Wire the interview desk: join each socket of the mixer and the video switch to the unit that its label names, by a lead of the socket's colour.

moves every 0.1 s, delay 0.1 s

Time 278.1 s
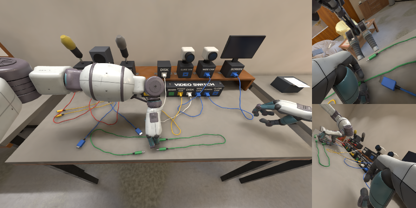C545 R627603329460587530430450552009t524537633i526579635m509554593e673536197 L496620311500600500487500599005t524461633i526423634m508446593e392542316 E500545

L499503501t500498500
Lt500498500i500504501
Lt500497500i500504501
Lt500496500
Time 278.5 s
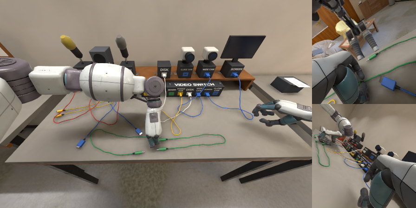C545 R627603329460587530430450552009t524537633i526579635m509554593e673536197 L496620311500600500487500599002t524459633i527427634m508446593e392542316 E500545

Lt500496500i500504501
Lt500496500
Lt500496500i500504501
Lt500501500i500504501
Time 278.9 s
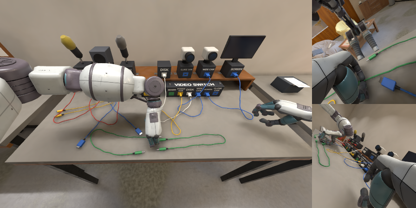C545 R627603329460587530430450552009t524537633i526579635m509554593e673536197 L496620311500600500487500599000t524455633i527430634m508446593e392542316 E500545

Lt500500499i500501500
Lt501495497i501504498m500500497
Lt501491496i501506497m500501496
L500503501t501491496
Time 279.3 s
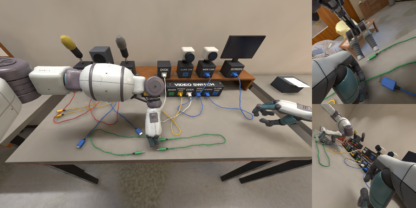C545 R627603329460587530430450552009t524537633i526579635m509554593e673536197 L496621311500600500487500599000t524454633i528432634m508446591e392542316 E500545

Lm500500496
Lm500500496
Lt501494497i501505498m500500496
Lt501497499i500502500m500500496
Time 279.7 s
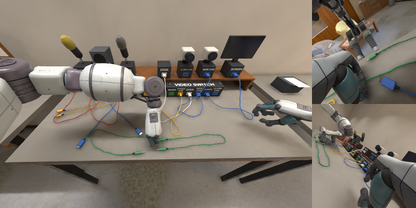C545 R627603329460587530430450552009t524537633i526579635m509554593e673536197 L496621311500600500487500599000t524453632i528433634m508447586e392542316 E500545

Lt501498499m500499497
L500498501
L500490501
L498478503500499500500t501496499m500499501
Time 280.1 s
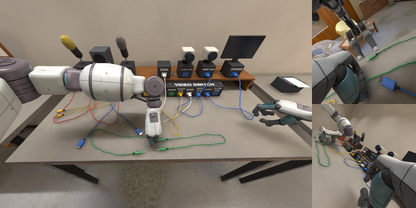C545 R627603329460587530430450552009t524537633i526579635m509554593e673536197 L496620311500600500487500599000t524453633i528432635m508446583e392542316 E500545

L495467505500497500500t500497499e492481496
L487464513500491500500e482479490
L477469525500483500500m500500499e470482482
L467476534500477499500t501497499e462489475
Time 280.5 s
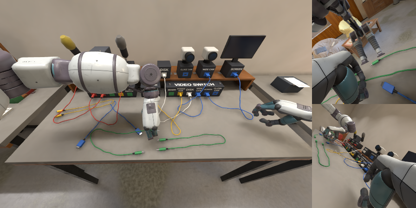C545 R627603329460587530430450552009t524537633i526579635m509554593e673536197 L492608314500600500479500598000t524453633i527432635m508445584e388536314 E500545

L463480538500475499500e460491472
L463483536500474499500m500500499e462493471
L465485533500474500500e466494472
L465486530501474500500e466495470
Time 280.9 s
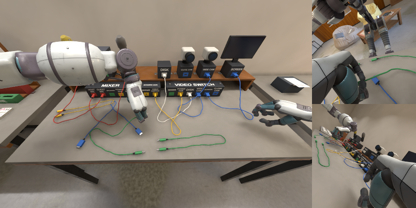C545 R628603329460587530430450552009t524537633i526579635m509554593e674536197 L480601327501600500450501587000t524453633i527432635m509445583e373532303 E500545

L466488527501474500500m500500501e468497470
L465489525501474499500m500500502e471496470
L466491523500474499500e473496470
L465492521501474499500e474497469
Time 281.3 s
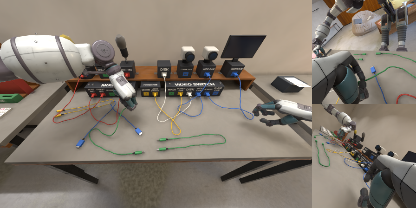C545 R627603329460587530430450552009t524537633i526579635m509554593e673537196 L465595339501600501420500560000t524453633i527432635m509445584e361530292 E500545

L465497519501474500500e475500469
L463500518501474500500m500500499e476501468
R500499500 L461504517501474500500m500500498e476501465
Re500496500 L457511515501474500500m500500499e477503464
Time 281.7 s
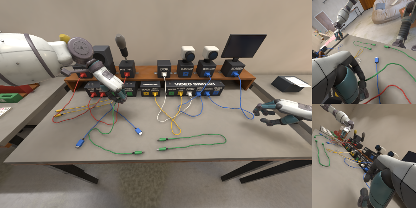C545 R627602329460587530430450552009t524537633i526579635m509554593e673536196 L450593347501600502404500527000t524453633i527432635m509445584e350529279 E500545

L455519514501475500500m500500499e478507464
L457527515501477500500e482510469
L463526521501481500500m500500501e489508480
L471526527501486500500e497507495
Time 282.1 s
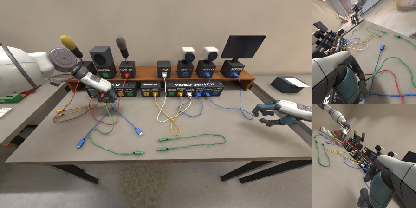C545 R627603329460587530430450552009t524537633i526579635m509554593e673537197 L433602353500600502400500494000t524453633i527432635m509445582e342533266 E500545

L481526531501491500500m500500502e504507508
L491521531501495500500m500500502
L497516526
L499512517
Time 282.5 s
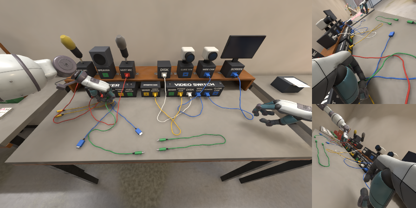C545 R627603329460587530430450552009t524537633i526579635m509554593e673537196 L426611365500600503402501482000t524453633i527432635m509445585e343535267 E500545

Lm500500501
hold
Lm500500499
Lm500500498
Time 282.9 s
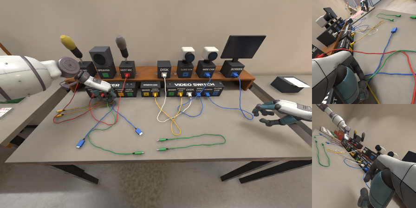C545 R627603329460587530430450552009t524537633i526579635m509554593e673536196 L425613368500600503402500482000t524453633i527432635m509445585e345536271 E500545

L501501501m500500497
L503503505
L505504508
L504504510
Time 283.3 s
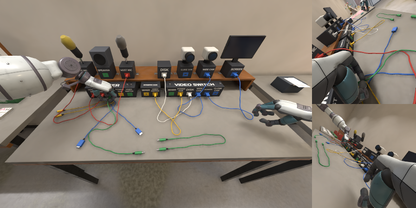C545 R627603329460587530430450552009t524537633i526579635m509554593e673537197 L426613369500600503402500482000t524453633i527432635m509445583e345537271 E500545

L503502509
L500501508
L499500507
L499501505
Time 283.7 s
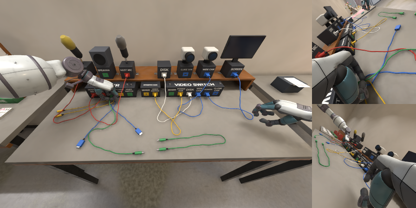C545 R627603329460587530430450552009t524537633i526579635m509554593e673536196 L427614373500600503402500482000t524453633i527432635m509445582e347537274 E500545

hold
L500500501m500500499
hold
Lm500500501
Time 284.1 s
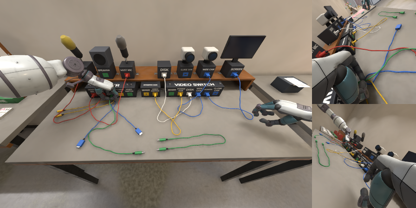C545 R627603329460587530430450552009t524537633i526579635m509554593e673537197 L427615373500600503402500482000t524453633i527432635m509445582e348538275 E500545

L500500501500501500500m500500503
L500500502501502500500m500500504
L500500505501502501500m500500504
L499499508501501501500e504496506
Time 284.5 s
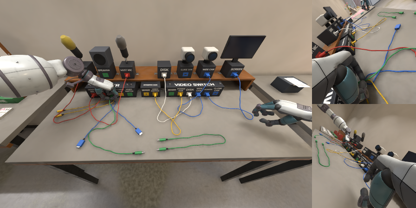C545 R627603329460587530430450552009t524537633i526579635m509554593e673537197 L427614374500600504401500484000t525453633i527432635m509445585e348538276 E500545

L499498510501501500500m500500502
L498498511i501503499
L498498512
L498496510t499495498i501504498m500500499
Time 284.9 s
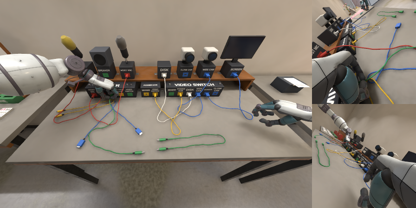C545 R627603329460587530430450552009t524537633i526579635m509554593e673537197 L426614377499600505401500485000t526453633i528432635m509445587e349537278 E500545

L498496509
L496498510t499494497i500506497
L496500511
L498502511t499493497i501507496m500500498
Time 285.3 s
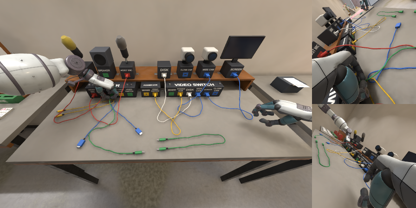C545 R627603329460587530430450552009t524537633i526579635m509554593e673537197 L426615377499600505401500485000t526453633i528432636m509445587e349538279 E500545

L500501511
L501499511t499492497i501508496m500500498
L501498510
L499498510500499500500
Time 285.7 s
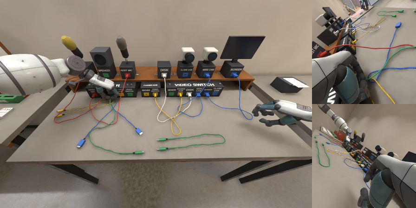C545 R627603329460587530430450552009t524537633i526579635m509554593e673537197 L427615377499600505401500485000t526453633i528433635m509445584e350538279 E500545

L497498511t499494498i501505497
Lt499496499i501503498m500500501
hold
Li500503498m500500503
hold
L498498509
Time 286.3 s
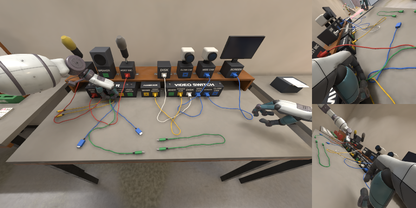C545 R627603329460587530430450551009t524537633i526579635m509554593e673537197 L426615377499600504401500485000t526453633i529433636m509446586e350538279 E500545

L497500504
L497502500i500503498m500500501
L497502499t498500499i499500498m500500502
Lt499506500i499494499m500500503
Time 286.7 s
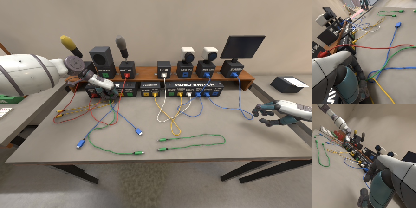C545 R627603329460587530430450552009t524537633i526579635m509554593e673537197 L426615376499600505401500485000t526452633i528432636m508446587e349538277 E500545

Lt499510501i499490499m500501504
Lt499510501i499490500m500500503
Lt500506500i499493501m500500503
Lt500502500i499498501m500499502
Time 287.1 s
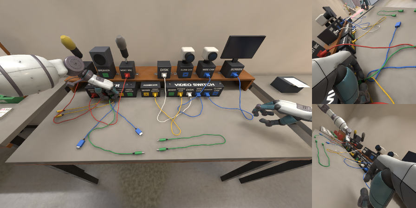C545 R627603329460587530430450552009t524537633i526579635m509554593e673537197 L426615376499600505401500485005t524460633i527423635m508446591e349538277 E500545

hold
L500498499i500501500m500499501
L500489495e497491496
L500478488
L500471476
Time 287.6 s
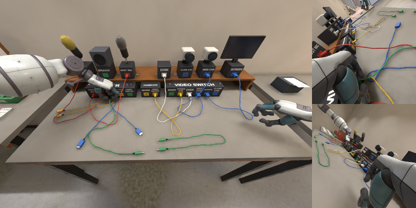C545 R628603329460587530430450552009t524537633i526579635m509554593e673536196 L426614375499600505401500485009t524462633i526421636m508445593e348537276 E500545

L501472465
L502476455500502500500
L506480449499505500500t500502500i500498500e483493467
L514482448499512500500e489493477
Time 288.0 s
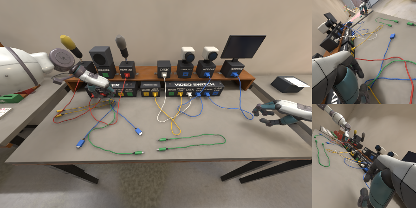C545 R627603329460587530430450552009t524537633i526579635m509554593e673536196 L426602363499600506401500485009t524462633i526421635m509445593e342533266 E500545

L522482451498519500500t500502500e496494491
L530485454498526500500e502497504
L535486458498530500500e508496516
L538489459498533501500e512495524
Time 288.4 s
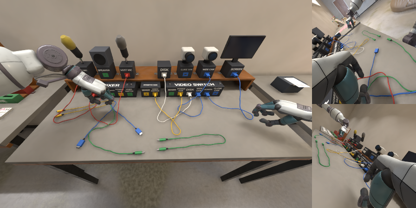C545 R627603329460587530430450552009t524537633i526579635m509554593e673536197 L434595343500600505400500508011t524464633i526419635m508445593e339531260 E500545

L539492459497533501500e516496530
L540498459497534501500e519496534
L540504460497534501500e521500537
L539511460498534501500e526501540
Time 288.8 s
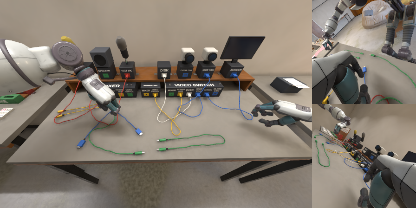C545 R627604329460587530430450552009t524537633i526579635m509554593e673537197 L449593327501600503414499551012t524464633i526419636m508445593e345531270 E500545

L539516459498533501500e527504540
L538518460499533500500e531503541
L536525461498532501500e536508544
L535526464498530501500e538509543
